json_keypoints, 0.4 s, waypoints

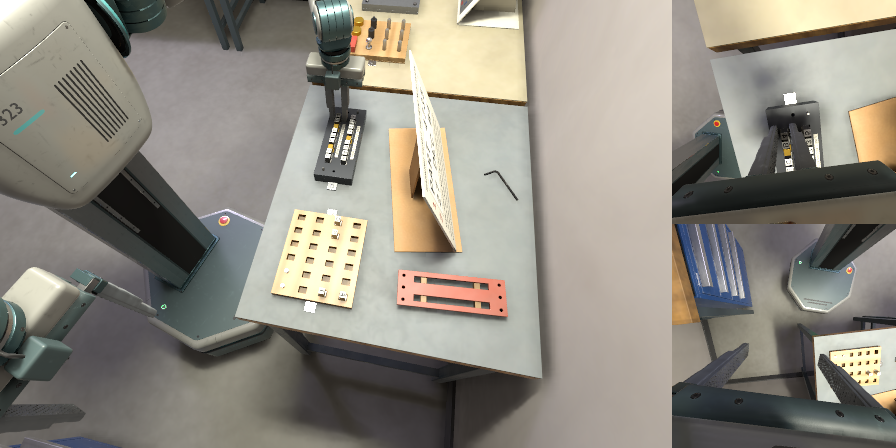R 393 -260 1074, 0 0 -100, 0 100 0, 128. L 373 430 845, 0 0 -100, 97 26 0, 22. Base. Camera 701 -162 1540, -24 38 -89, 89 44 -5
{"right": {"points": [393.4, -260.2, 1193.9, 393.1, -334.3, 1074.0, 393.2, -186.3, 1073.8]}, "left": {"points": [373.5, 430.3, 965.4, 393.7, 435.3, 845.3, 353.2, 424.5, 845.4]}, "base": [0.0, 0.0, 0.000]}

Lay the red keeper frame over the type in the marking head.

{"right": {"points": [393.4, -260.3, 1193.9, 393.2, -334.3, 1073.9, 393.3, -186.3, 1073.9]}, "left": {"points": [373.2, 430.0, 1004.5, 393.5, 435.1, 884.5, 353.0, 424.3, 884.5]}}
